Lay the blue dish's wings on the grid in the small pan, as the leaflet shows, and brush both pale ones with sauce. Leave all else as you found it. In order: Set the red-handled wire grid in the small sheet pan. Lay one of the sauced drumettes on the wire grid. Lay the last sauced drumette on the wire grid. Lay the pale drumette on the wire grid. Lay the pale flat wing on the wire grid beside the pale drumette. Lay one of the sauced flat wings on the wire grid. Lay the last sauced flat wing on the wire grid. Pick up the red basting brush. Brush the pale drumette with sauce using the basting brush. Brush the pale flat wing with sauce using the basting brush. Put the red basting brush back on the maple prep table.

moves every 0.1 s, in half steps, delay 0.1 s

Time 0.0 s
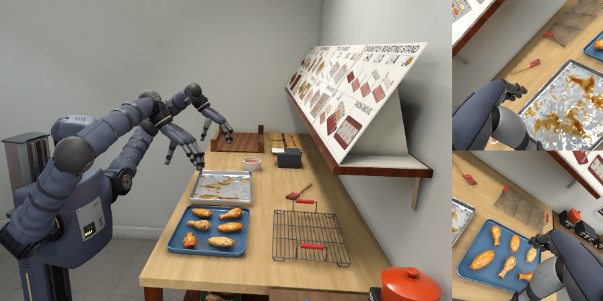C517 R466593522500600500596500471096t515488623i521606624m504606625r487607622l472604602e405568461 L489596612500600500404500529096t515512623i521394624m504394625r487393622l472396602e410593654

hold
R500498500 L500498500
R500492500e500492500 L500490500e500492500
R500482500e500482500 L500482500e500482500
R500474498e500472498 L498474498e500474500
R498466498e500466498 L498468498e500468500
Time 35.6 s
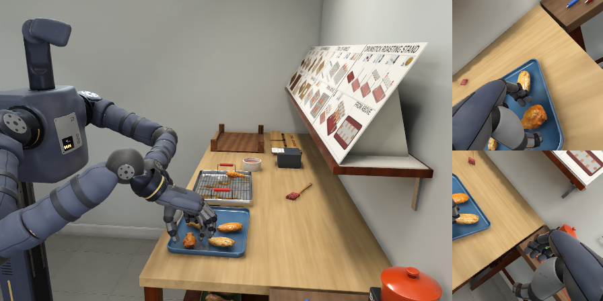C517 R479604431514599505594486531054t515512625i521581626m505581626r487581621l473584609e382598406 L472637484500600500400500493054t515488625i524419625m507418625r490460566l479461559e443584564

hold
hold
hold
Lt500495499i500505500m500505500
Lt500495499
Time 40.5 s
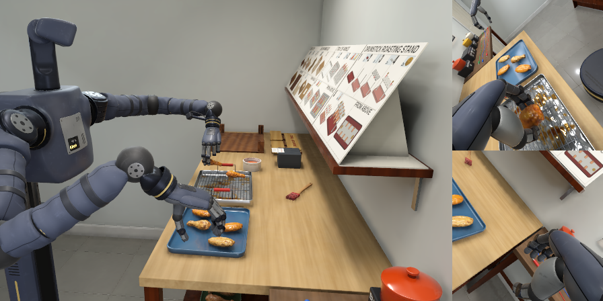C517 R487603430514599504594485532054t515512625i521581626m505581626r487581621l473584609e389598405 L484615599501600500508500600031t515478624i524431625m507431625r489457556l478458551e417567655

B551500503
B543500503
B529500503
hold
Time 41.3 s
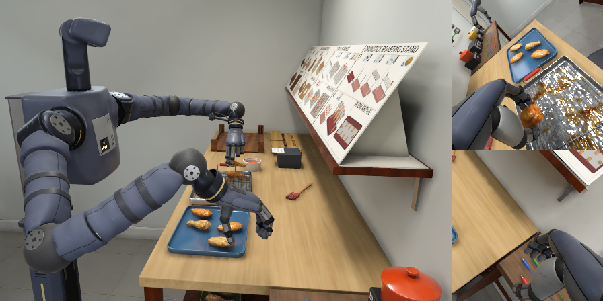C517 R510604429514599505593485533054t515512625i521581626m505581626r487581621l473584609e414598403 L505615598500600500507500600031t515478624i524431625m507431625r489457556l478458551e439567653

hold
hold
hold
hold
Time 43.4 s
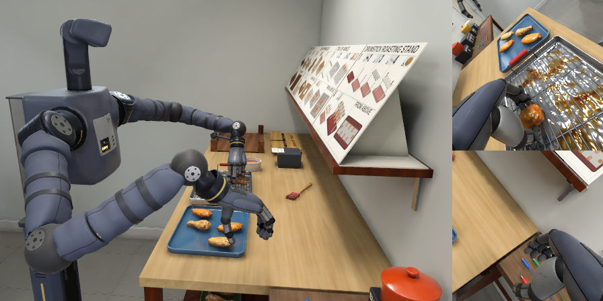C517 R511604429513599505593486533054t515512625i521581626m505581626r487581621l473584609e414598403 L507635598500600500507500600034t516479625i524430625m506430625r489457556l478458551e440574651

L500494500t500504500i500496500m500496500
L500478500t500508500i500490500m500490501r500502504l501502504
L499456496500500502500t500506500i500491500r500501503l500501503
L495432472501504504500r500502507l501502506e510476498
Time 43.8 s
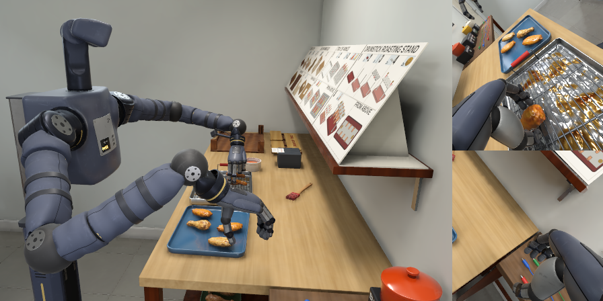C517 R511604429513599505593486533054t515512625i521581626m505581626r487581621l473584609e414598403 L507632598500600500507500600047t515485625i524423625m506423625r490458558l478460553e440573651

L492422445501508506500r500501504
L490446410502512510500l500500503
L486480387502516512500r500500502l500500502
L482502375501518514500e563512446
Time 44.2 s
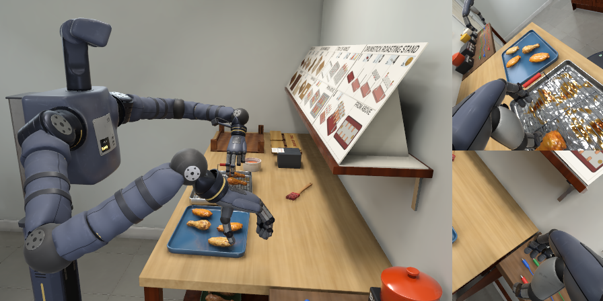C517 R510604429514599505593486533054t515512625i521581626m505581626r487581621l473584609e414598403 L505620584495600501514500599053t515488624i524419625m506419626r490460562l478460557e445570648

L480508376501516514500r500500502e564508440
L474508377502516512500r500500502l501500501
L466508376502516512500l501500501
L462508377502516512500r500500502
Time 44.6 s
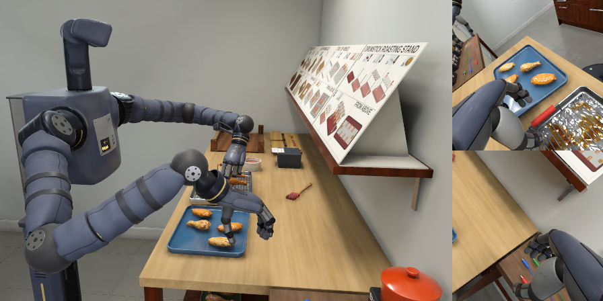C517 R511604429513599505593486533054t515512625i521581626m505581626r487581621l473584609e414598403 L499621558486599504526500597053t515488624i524419625m506419626r490460565l478461559e459572635

L462510379504516511500
L460508381504516509500e549506412
L456508382504516509500
L455506384504514509500
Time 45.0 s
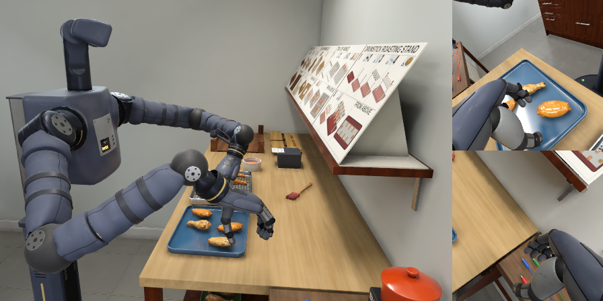C517 R511604429513599505593486533054t515512625i521581626m505581626r487581621l473584609e414598403 L491623532478597509538499593053t515488624i524419625m506419626r490460566l479461559e470575618

L456508392504514509500
L465506417501510508500
L476504445501506506500e511500449
L489502474
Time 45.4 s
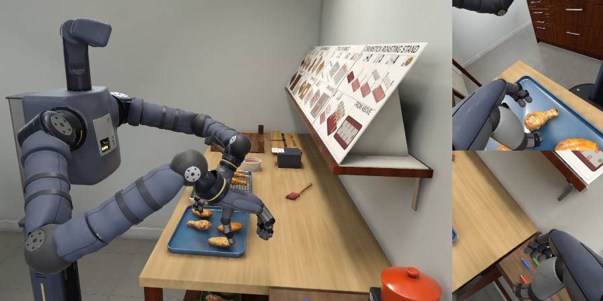C517 R511604429513599505593486533054t515512625i521581626m505581626r487581621l473584609e414598403 L482624512473595514546500589053t515488624i524419625m506419626r490460566l479461559e476578598

hold
hold
hold
L498516500500502500500
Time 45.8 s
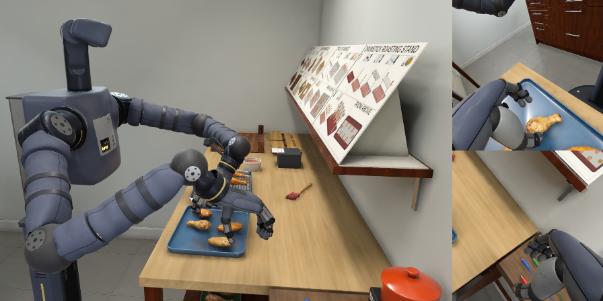C517 R511604429514599505593486533054t515512625i521581626m505581626r487581621l473584609e414598403 L481624510472595514546500589053t515488624i524419625m506419626r490460566l479461559e477577595

L498534500
L498554502500502500500
L498562502
L498556502
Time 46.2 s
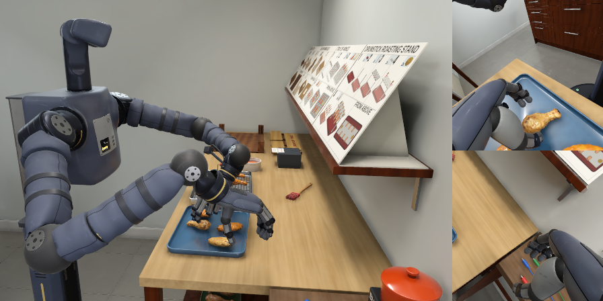C517 R511604429514599505593486533054t515512625i521581626m505581626r487581621l473584609e414598403 L481633510472595515547500588053t515488624i524419625m506419626r490460566l479461559e476581594

L500540500
L500520500
hold
hold
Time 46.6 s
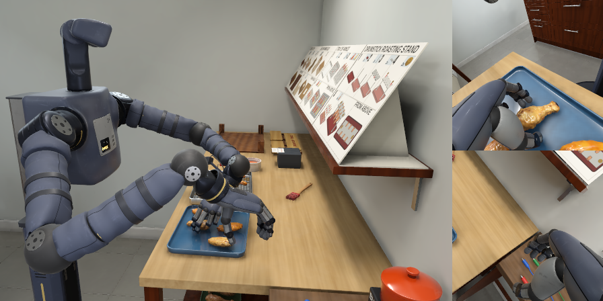C517 R511604429514599505593486533054t515512625i521581626m505581626r487581621l473584609e414598403 L481640510472595515547500588053t515488624i524419625m506419626r490460566l479461559e475585593

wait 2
Lt500495500i500505500m500505500
hold
Lt500495500i500505500m500505500
L500500500t500496500i500505500m500505500
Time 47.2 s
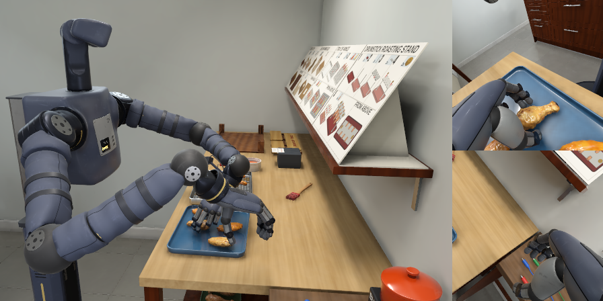C517 R511604429513599505593486533054t515512625i521581626m505581626r487581621l473584609e414598403 L481640510472595515547500588045t515484624i524423625m506423626r490460566l479461559e475585593

Lt500496500i500505500m500505500
Lt500496500i500505500m500505500
Lt499496500i500505500m500506500
Lt499496500i500505500m500506500
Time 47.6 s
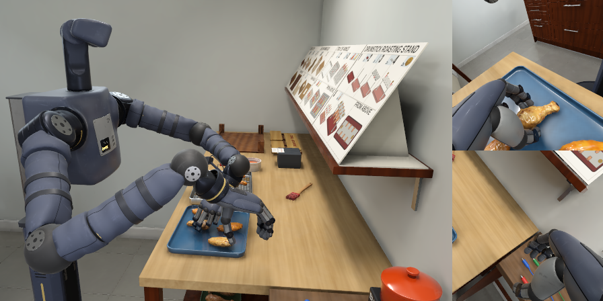C517 R511604429513599505593486533054t515512625i521581626m505581626r487581621l473584609e414598403 L481640510472595515547500588036t516480625i524429625m506428626r490460566l479461559e475585593

Lt499500500i500505500m500500499
Lt500496499i500501500m500502499
Lt501491498i499502499m500504498r500500498l500500499
Lt501488498i499503499m500506499r500500497l500500497
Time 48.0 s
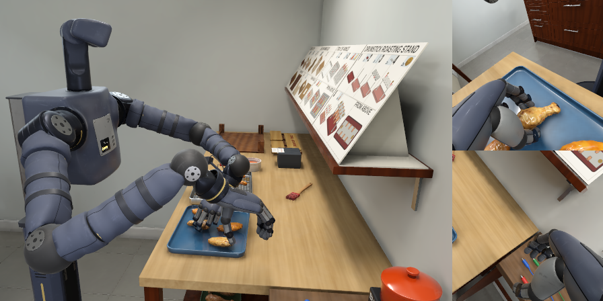C517 R511604429514599505593486533054t515512625i521581626m505581626r487581621l473584609e414598403 L481640510472595515547500588034t515480625i524431626m506430625r490460566l479461559e475585593

L500486500t501491499m500505499l501500497
L500464500r500500497
L506434499500494500500i500504499m500505498r500500497l501499498e508462513
L514408499500480500500l500500498e511448525
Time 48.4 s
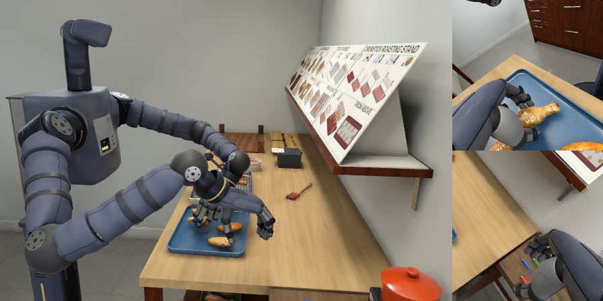C517 R511604429513599505593486533054t515512625i521581626m505581626r487581621l473584609e414598403 L481635510472595515547500588032t515478625i524431625m506430626r490460563l479461556e475584593

L528414499500464500500r500500497l500500498
L538450499500448500500r500499497l500500498
L546480498500438500500
L548492497500436500500t501491498r500499498l500499498
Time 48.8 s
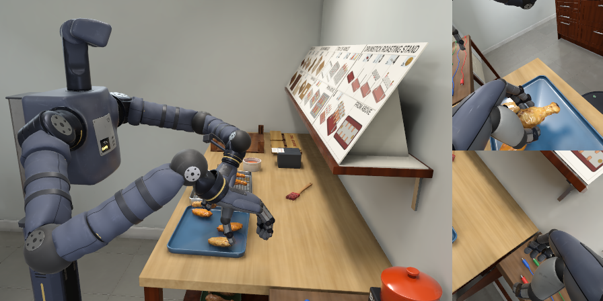C517 R511604429514599505593486533054t515512625i521581626m505581626r487581621l473584609e414598403 L487621509470595506519500598032t515478625i524432625m506431625r490460559l479460554e476576600

L548496497500436500500t501489498i499504499m500505499r500499498e493482538
L546496498500436500500t501488498i499505499m500506499r500499498l500499498
L544494496500436500500
L544494496500434500500r500499499l500499499
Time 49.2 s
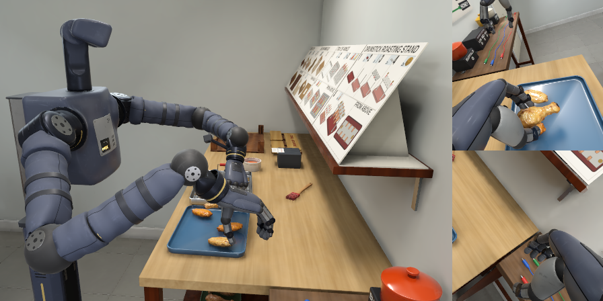C517 R511604429513599505593486533054t515512625i521581626m505581626r487581621l473584609e414598403 L498620508470595492472499596031t515478624i524432625m507431626r490458557l478459552e475572607

L544498498500434500500r500499499
L546496496500436498500
L546496496500436498500
L544494494500434500500
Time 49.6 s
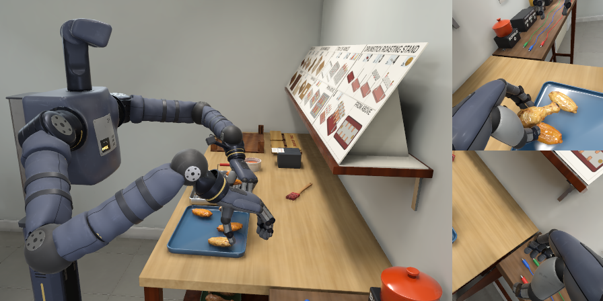C517 R511604429513599505593486533054t515512625i521581626m505581626r487581621l473584609e414598403 L508619507478595479431500573031t515478625i524432625m507431626r490458556l478458551e474567610

L544496494500434500500e508490478
L544494494500434500500e511492470
L544496496500434500500
L544498494500434500500
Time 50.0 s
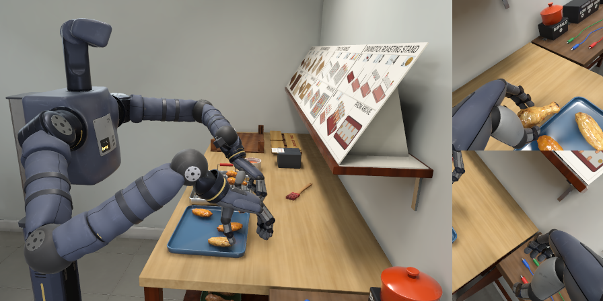C517 R511604429514599505593486533054t515512625i521581626m505581626r487581621l473584609e414598403 L518618505490595471405500533031t515478625i524432625m507431626r490457556l478458551e476565606

L544498494500434500500
L544496494502434500500e513502435
L545496492502434500500e511498427
L545496492502434500500e508498421
